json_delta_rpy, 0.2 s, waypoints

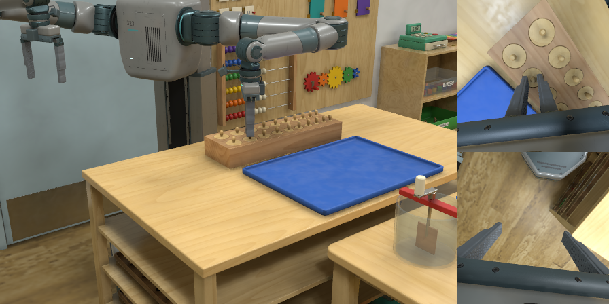R 511 -109 1017, 0 0 -100, 0 100 0, 128. L 270 510 854, 0 0 -100, -85 -53 0, 18. Base. Camera 1788 1304 1432, -81 -47 -35, -49 87 -1

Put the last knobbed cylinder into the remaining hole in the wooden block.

{"right": {"position": {"x": -0.2, "y": -0.1, "z": 0.0}}, "left": {"position": {"x": -0.1, "y": -0.1, "z": 51.0}, "rotation": {"roll": 0.1, "pitch": 0.0, "yaw": 0.0}}}
